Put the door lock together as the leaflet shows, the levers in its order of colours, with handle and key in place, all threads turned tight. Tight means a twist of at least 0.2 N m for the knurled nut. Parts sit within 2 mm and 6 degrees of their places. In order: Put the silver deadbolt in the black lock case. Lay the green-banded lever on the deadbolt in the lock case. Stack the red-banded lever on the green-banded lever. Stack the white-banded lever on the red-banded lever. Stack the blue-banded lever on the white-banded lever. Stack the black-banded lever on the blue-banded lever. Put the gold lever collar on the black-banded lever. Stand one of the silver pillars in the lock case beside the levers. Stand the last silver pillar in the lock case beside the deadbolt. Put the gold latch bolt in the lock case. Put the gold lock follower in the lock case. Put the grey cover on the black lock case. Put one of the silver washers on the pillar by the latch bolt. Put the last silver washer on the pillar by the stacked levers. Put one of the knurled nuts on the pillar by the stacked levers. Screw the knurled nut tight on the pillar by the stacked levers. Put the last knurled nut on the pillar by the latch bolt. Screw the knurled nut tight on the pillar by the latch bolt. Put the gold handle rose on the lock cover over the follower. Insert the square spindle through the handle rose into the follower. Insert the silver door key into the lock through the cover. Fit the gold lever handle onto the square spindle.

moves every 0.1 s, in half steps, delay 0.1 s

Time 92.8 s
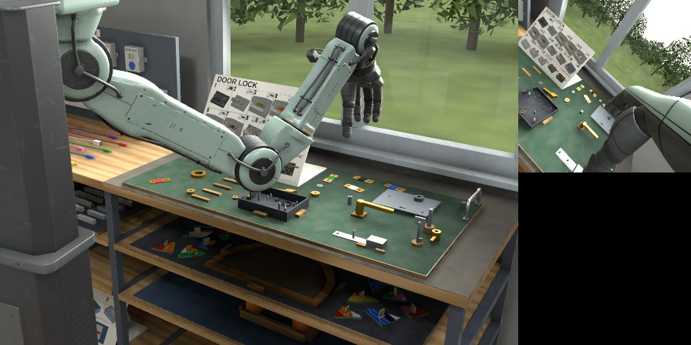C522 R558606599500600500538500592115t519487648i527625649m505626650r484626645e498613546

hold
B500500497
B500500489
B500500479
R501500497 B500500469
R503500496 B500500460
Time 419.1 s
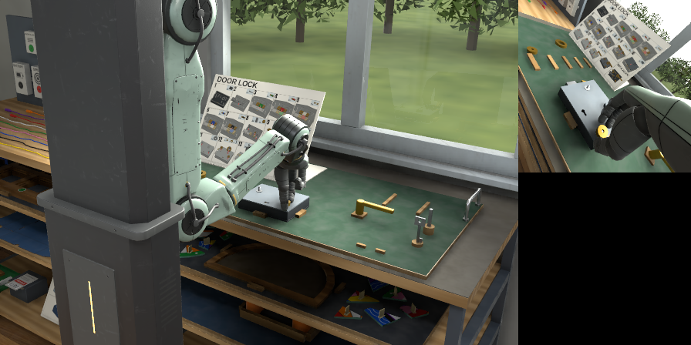C522 R520668623501600501509499600030t519532649i530580650m508581650r487549580e461637536

R502500499499416503500
R500500500498410501500
R500500500498416501500
R501500502498450501500
R500500500498484501500
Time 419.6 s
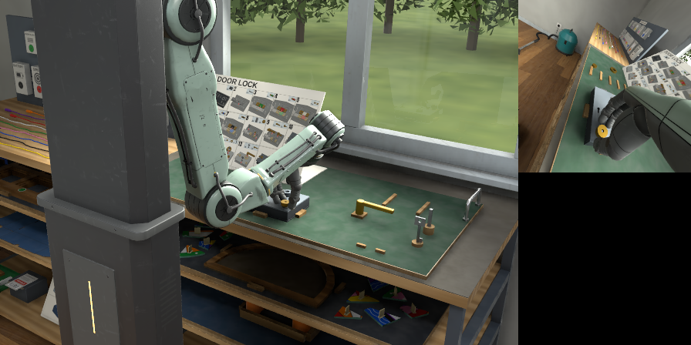C522 R520668622500600501442499581030t519532649i530580650m508581650r487549580e479635550

hold
R499500498498500501500
R500500500
Rt500502500i500499500m500498500
Rt500505500i500496500m500495500
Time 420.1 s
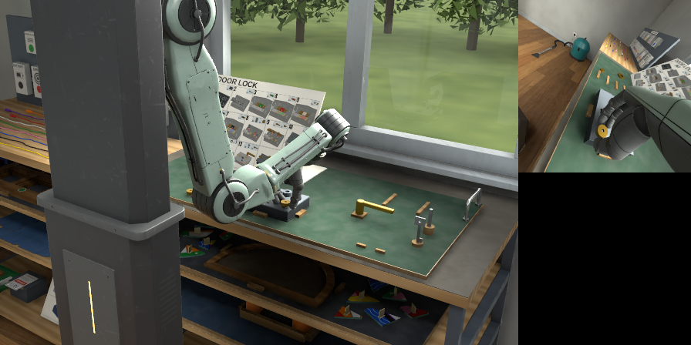C522 R520668622500600500430499572030t519532649i530580650m508581650r487549580e481635552

R499502498500502500500t500505500
R499502498500506500500t500505500i500496500m500495500
R500500500500510500500t500499500i500496500m500495500
R498500501500516500500i500496500m500495500
R498500501500530500500i500496500m500501500
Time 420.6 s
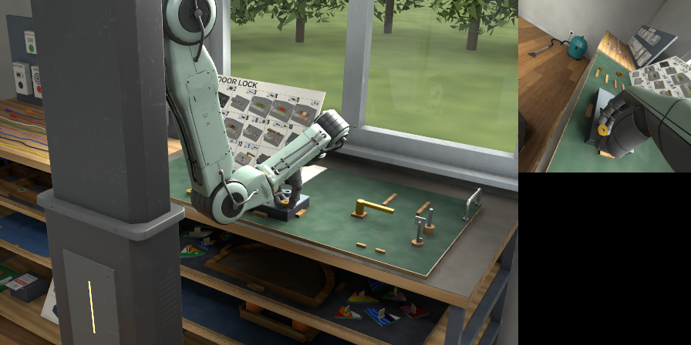C522 R520668622500600500433499574021t519536649i530576650m508575650r487549580e480635551

R500500500500556500500i500496500m500502500
R499500498500580500500t501505499i500499500m500498499
R499500498501584497500t501511498i499497499m500494499r500500497
R500500500501578497500t502517496i499494498m499491497r500500496
R501500502502572499500t502518495i499492497m499491497
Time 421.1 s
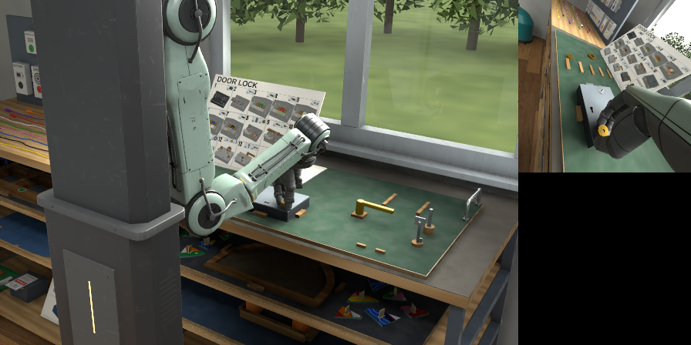C522 R520668622499600500477500597020t519535649i531573650m508574650r487549580e467637541

R501500502502568499500t502518495i499491497m499490496r500500497
R500500500499564498500r500500497
R500500500499562498500r500500497
R500500500502558499500r500500497
R500498500502558499500r500501497
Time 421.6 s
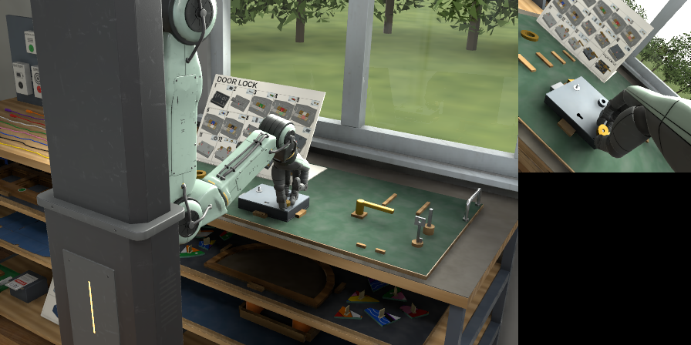C522 R520668622500600500547500588016t519537649i531572650m508571650r487549574e457637531

R500500500500558500500
R501500502500558500500r500501497
R501498502499560498500
R500500500499562498500
R500500500500566500500r500501498
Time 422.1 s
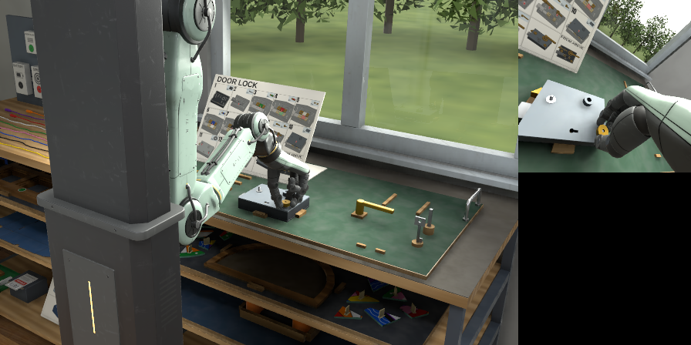C522 R520668622500600500587499550016t519537649i531572650m508571650r487550569e459637530

R501500502498572501500
R501500502498578501500
R500498500500582500500
R500498500500558500500
R501498502498522501500
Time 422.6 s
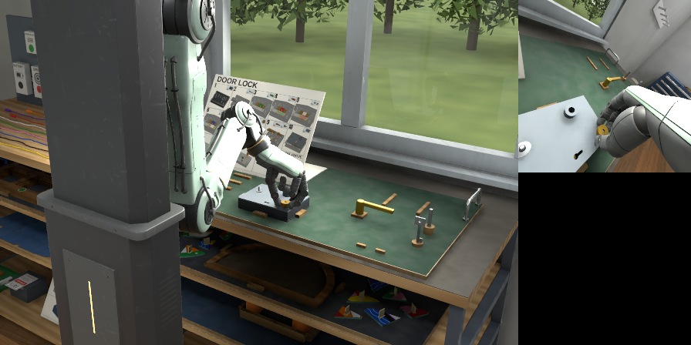C522 R520668622501600501598499482016t519537649i531572650m508571650r487551567e465637544

hold
hold
Rt501511497i499495498m500495498
Rt500502500i500499500m500499500
R500500500500496500500t500499500i500501500m500501500
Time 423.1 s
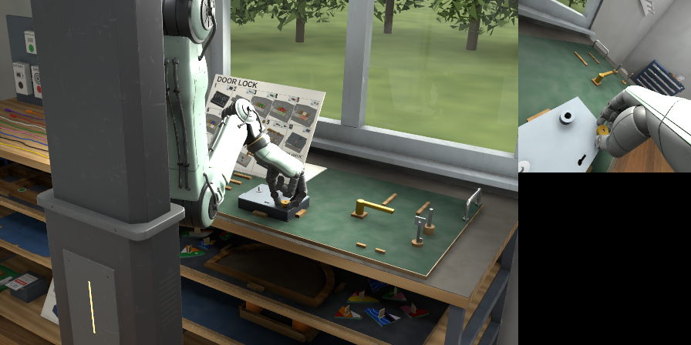C522 R520668622501600500596499472016t519537649i531572650m508572650r487551567e466637548

R500500500500494500500
R500500500500490500500t500499500i500501500m500501500
R500500500500482500500i500501500m500501500
R499500498498456501500t500496500i500504500m500504500
R499500498498430501500t500495499i500506500m500509499r500498505
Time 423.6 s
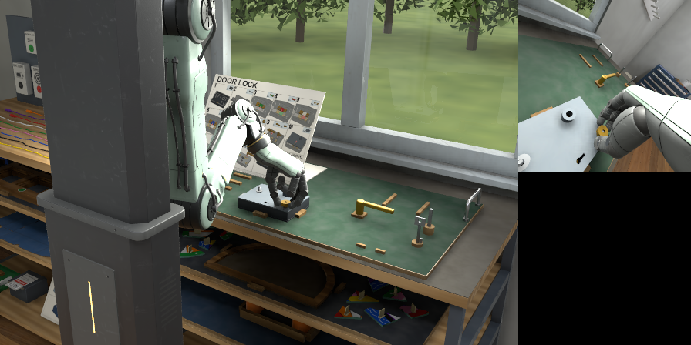C522 R520668623501600500598499481021t519534649i531574650m508574650r487551567e465637545

R499500498501426502500t501497499i500506500r500497507
R501500497503430501500t501500500m501504500r500497508
R500500500502434499500i499502500r500499507
R500500500502438499500r500501505
R500502500502442499500m500499500
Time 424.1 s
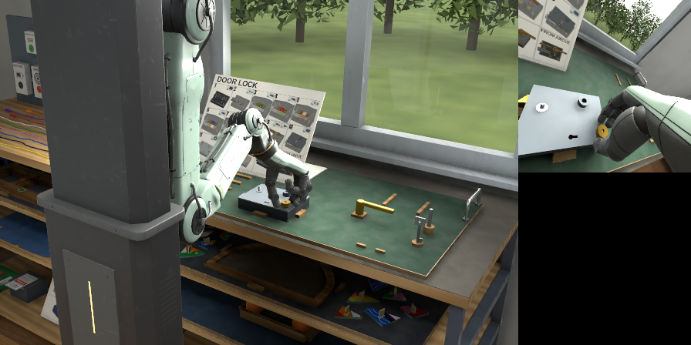C522 R520668622500600500589500545031t519531649i531581650m508582650r487547576e460637531

R500500500502442499500
R499500498501442502500r500500501
R502500499501442502500
R502502499500442500500
R500502500500440500500
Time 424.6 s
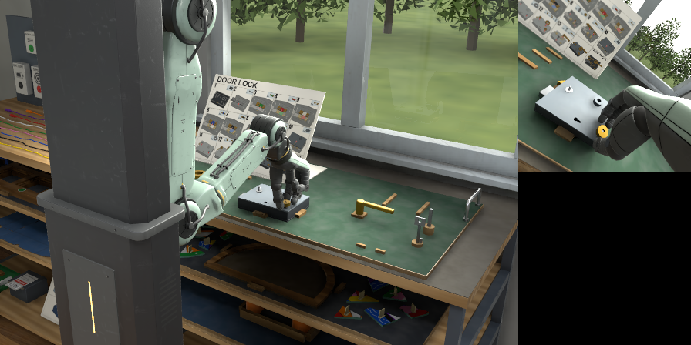C522 R520668622500600500557500582031t519531649i530581650m508581650r487549579e457637530

R500500500500438500500
R500500500500434500500
R500500500498428501500
R500500500498422501500
R503500501499416503500
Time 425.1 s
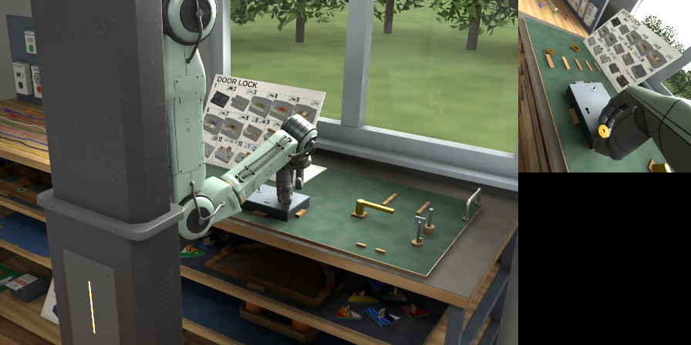C522 R520668622501600500492500600031t519531649i530581650m508581650r487549580e465637539

R503500501499410503500
R500498500498420501500
R500498500498456501500
hold
hold
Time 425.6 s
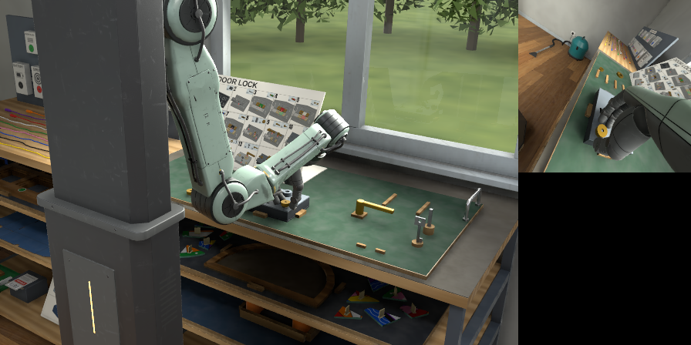C522 R520668623500600501431499572031t519531649i530581650m508581650r487549580e481635552

hold
hold
Rt500502500i500499500m500499500
R500502500500502500500t500505500i500496500m500495500
R500500500500504500500t500506500i500495500
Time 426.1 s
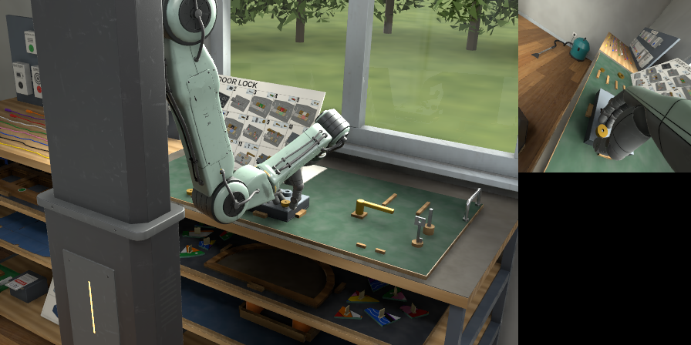C522 R520668622500600500431499572030t519531649i530581650m508581650r487549580e481635552

R500500500500508500500t500505500i500495500m500495500
R500500500500516500500t500501500i500495500m500495500
R498500501500528500500i500495500m500495500
R498500501500554500500i501500500m500495500
R499500498500578500500i500501500m500495500
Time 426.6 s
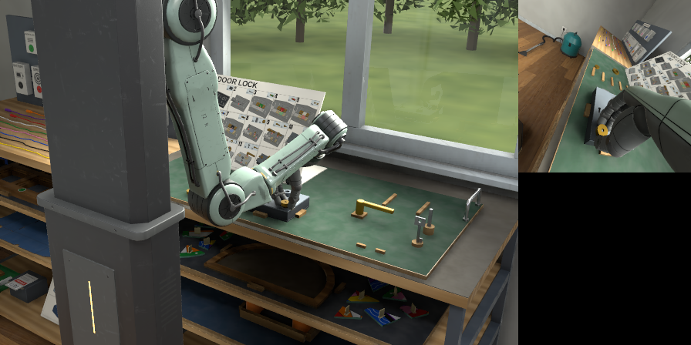C522 R520668623499600500441499581019t519535649i531574650m508573650r487549580e478635550

R499500498499584498500t501503500i500499500m500499500
R497500499501580497500t502509498i499495499m500497498r500500499
R497500499502574499500t502516496i499491498m499494497r500500496
R497500499502568499500t503521494i499490497m499491496
R498500501501564497500i499491497m499491496r500500496
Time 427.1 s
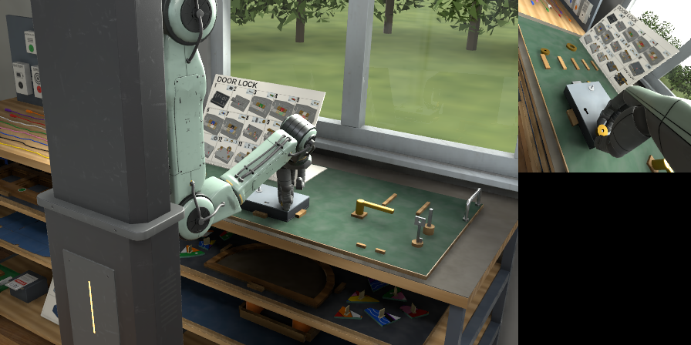C522 R520668622499600500510500599017t518536649i531573650m508571650r487549578e462637537

R498500501499560498500i498491497m500490496r500500497
R498500501500558500500r500500497
R498500501502558499500r500500497
R498500501501558497500r500501497
R498500501499560498500
